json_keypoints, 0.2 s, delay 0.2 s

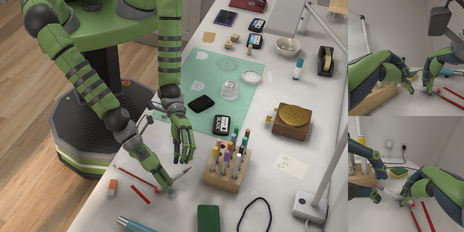R 900 -39 30, 27 34 -90, 96 0 29, 11, tips 14 25 146, 23 51 144, 6 52 144. L 864 26 75, 70 -31 -64, -71 -21 -67, 35, tips 15 -16 147, 23 -66 144, 6 -66 144. Camera 1614 -342 1097, -64 30 -70, 40 92 2
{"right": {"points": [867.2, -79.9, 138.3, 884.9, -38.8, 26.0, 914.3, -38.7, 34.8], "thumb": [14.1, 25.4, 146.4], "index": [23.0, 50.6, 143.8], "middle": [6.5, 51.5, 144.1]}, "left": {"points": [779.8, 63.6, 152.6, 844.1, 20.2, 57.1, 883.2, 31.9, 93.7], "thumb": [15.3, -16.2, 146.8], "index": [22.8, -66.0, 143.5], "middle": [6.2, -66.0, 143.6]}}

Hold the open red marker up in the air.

{"right": {"points": [864.4, -85.5, 140.7, 890.6, -38.5, 33.0, 909.6, -38.7, 39.4], "thumb": [14.9, 31.4, 146.4], "index": [22.6, 47.2, 142.5], "middle": [6.0, 49.8, 142.5]}, "left": {"points": [797.6, 57.7, 145.9, 862.0, 14.2, 50.4, 901.0, 25.9, 87.1], "thumb": [15.4, -15.9, 146.7], "index": [22.8, -66.2, 143.6], "middle": [6.4, -66.0, 143.3]}}
